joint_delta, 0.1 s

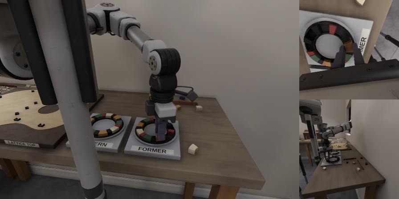R joints 27 105 100 134 86 73 -74, 226 -348 913, 0 0 -100, -100 -8 0, 20. Torso joints 673. Base. Camera -157 -253 1220, 89 -14 -44, -14 -99 2

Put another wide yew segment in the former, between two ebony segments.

R500498505499504498500480 B500500500
